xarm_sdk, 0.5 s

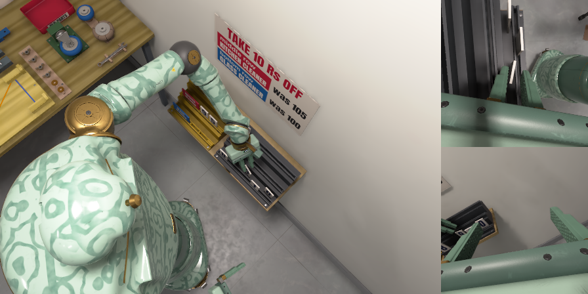R 326 -219 220, 90 32 -29, 28 -94 -18, 110. L 425 164 107, 12 -46 -88, -97 -26 1, 21. Base. Camera 250 -129 1373, 7 29 -95, 97 -23 0
right.set_servo_cartesian([326.4, -219.3, 220.0, -148.7, -70.1, -13.4])
right.set_gripper_position(850)
left.set_servo_cartesian([425.4, 164.3, 107.4, 179.6, -28.0, -74.7])
left.set_gripper_position(161)
base.move(0.0, 0.0, 0.0)

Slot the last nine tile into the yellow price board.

right.set_servo_cartesian([326.1, -218.8, 220.3, -148.7, -70.1, -13.4])
left.set_servo_cartesian([428.5, 160.5, 104.1, 179.7, -28.1, -74.5])
base.move(0.0, -0.2, 0.0)
